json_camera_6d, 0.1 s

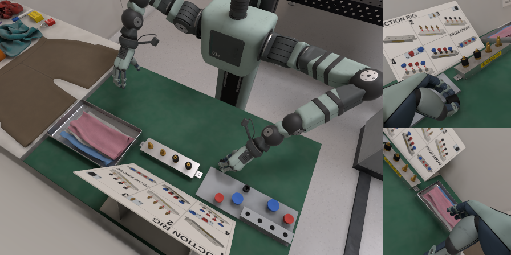R -231 -189 853, 1 52 86, -50 74 -44, 81, tips 12 -11 103, 18 88 105, 4 90 105, -11 90 102. L 117 127 825, -45 28 85, 58 -63 51, 15, tips 13 -26 104, 19 -52 105, 5 -54 105, -9 -36 47. Base. Camera 802, -1 -52 -85
{"right": {"position": [-0.231, -0.189, 0.853], "rotation": [0.865, 0.423, -0.270, -0.501, 0.745, -0.441], "gripper": 0.081, "thumb": [0.012, -0.011, 0.103], "index": [0.018, 0.088, 0.105], "middle": [0.004, 0.090, 0.105], "ring": [-0.011, 0.090, 0.102]}, "left": {"position": [0.117, 0.127, 0.825], "rotation": [-0.679, -0.723, -0.124, 0.580, -0.633, 0.513], "gripper": 0.015, "thumb": [0.013, -0.026, 0.104], "index": [0.019, -0.052, 0.105], "middle": [0.005, -0.054, 0.105], "ring": [-0.009, -0.036, 0.047]}, "base": [0.000, 0.000, 0.000]}

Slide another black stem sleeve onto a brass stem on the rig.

{"right": {"position": [-0.231, -0.189, 0.853], "rotation": [0.865, 0.422, -0.271, -0.501, 0.745, -0.441], "gripper": 0.081, "thumb": [0.012, -0.011, 0.103], "index": [0.018, 0.089, 0.104], "middle": [0.004, 0.089, 0.105], "ring": [-0.011, 0.090, 0.102]}, "left": {"position": [0.115, 0.122, 0.825], "rotation": [-0.735, -0.678, 0.012, 0.594, -0.635, 0.494], "gripper": 0.000, "thumb": [0.013, -0.035, 0.101], "index": [0.019, -0.050, 0.104], "middle": [0.005, -0.047, 0.102], "ring": [-0.009, -0.036, 0.047]}, "base": [0.000, 0.000, 0.000]}
